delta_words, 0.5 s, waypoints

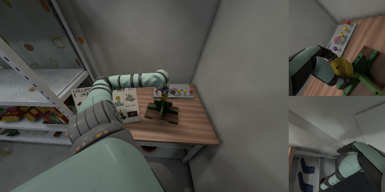R 245 583 -189, -12 27 95, 74 67 -10, 81, tips 13 -10 103, 18 89 104, 3 90 105. L 105 451 455, -5 100 -6, -47 -8 -88, 45, tips 13 -10 104, 18 -68 105, 3 -68 105. Base. Head 56 42. Camera 639, -4 70 72, 100 5 0

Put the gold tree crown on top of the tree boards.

R right 0 L up 1 near 1 cw 1 open 11t500507500i500493500m500493500 B500500500 E500500
